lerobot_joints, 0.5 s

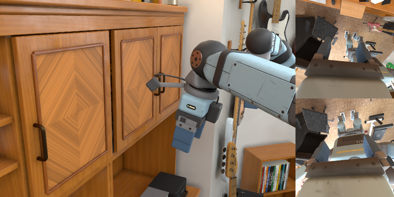R joints 141 14 -88 95 -40 98 -94, 354 28 1658, 0 0 -100, 0 -100 0, 94. L joints -3 134 34 106 -47 88 -145, 449 364 1648, 22 0 -98, 0 -100 0, 70. Torso joints 529. Camera 279 919 1896, 42 -87 -27, -90 -43 1
{"right_j1.pos": 140.5, "right_j2.pos": 13.8, "right_j3.pos": -88.3, "right_j4.pos": 95.3, "right_j5.pos": -39.6, "right_j6.pos": 97.6, "right_j7.pos": -94.0, "right_grip.pos": 100, "left_j1.pos": -3.3, "left_j2.pos": 133.6, "left_j3.pos": 34.2, "left_j4.pos": 106.3, "left_j5.pos": -46.9, "left_j6.pos": 88.3, "left_j7.pos": -145.0, "left_grip.pos": 74, "t1.pos": 529.1}

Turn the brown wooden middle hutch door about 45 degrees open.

{"right_j1.pos": 140.5, "right_j2.pos": 13.9, "right_j3.pos": -88.3, "right_j4.pos": 95.5, "right_j5.pos": -39.5, "right_j6.pos": 97.5, "right_j7.pos": -94.0, "right_grip.pos": 100, "left_j1.pos": -17.2, "left_j2.pos": 134.9, "left_j3.pos": 37.8, "left_j4.pos": 98.4, "left_j5.pos": -59.1, "left_j6.pos": 74.3, "left_j7.pos": -146.6, "left_grip.pos": 66, "t1.pos": 529.7}
